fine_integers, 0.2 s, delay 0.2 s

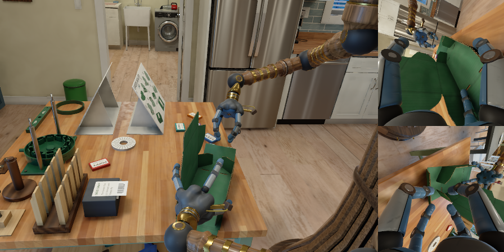R 505 -302 115, 17 70 -69, 79 32 53, 53, tips 0 -37 179, 37 0 179, 0 36 179, -36 0 179. L 607 31 105, -23 -96 -18, -86 29 -43, 195, tips 0 109 179, 110 0 179, 0 -110 179, -102 0 181. Base. Camera 663 789 748, 0 -88 -48, -100 -3 5
50525,-30198,11506,-13011,-23873,-11262,5347,0,-3677,17880,3673,-23,17887,-25,3630,17855,-3598,-39,17868,60665,3075,10536,8248,-17523,12641,19540,0,10937,17908,10997,0,17883,17,-10999,17865,-10222,-8,18116,0,0,0

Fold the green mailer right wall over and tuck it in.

49927,-33171,6001,-12490,-22172,-13551,5350,0,-3638,17843,3705,-22,17899,-25,3666,17868,-3632,-39,17880,60594,2879,9463,8425,-17312,12384,19540,0,10896,17951,11022,-1,17848,65,-10971,17885,-15239,929,15013,0,3,-4
